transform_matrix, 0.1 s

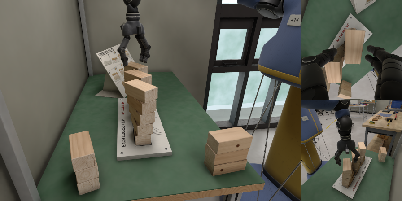R 746 -349 269, -1 0 -100, -92 -40 1, 85, tips 0 -54 177, 15 53 178, -15 53 178. Base. Camera 961 539 486, -29 -86 -43, -95 32 0
matrix: 0.396 -0.918 -0.008 0.746 -0.918 -0.396 -0.001 -0.349 -0.002 0.007 -1.000 0.269; gripper: 0.085; thumb: 0.000 -0.054 0.177; index: 0.015 0.053 0.178; middle: -0.015 0.053 0.178
base: 0.000 0.000 0.000

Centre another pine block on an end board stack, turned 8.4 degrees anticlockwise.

matrix: 0.380 -0.925 -0.008 0.762 -0.925 -0.380 0.001 -0.325 -0.004 0.007 -1.000 0.291; gripper: 0.086; thumb: 0.000 -0.055 0.177
